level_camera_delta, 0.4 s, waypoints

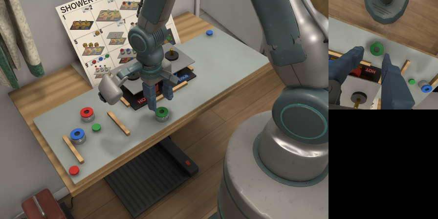R -59 685 660, -1 100 0, -75 0 -66, 49. Camera 773, -3 73 68, 100 4 0

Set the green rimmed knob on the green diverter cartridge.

R505551496500512500500
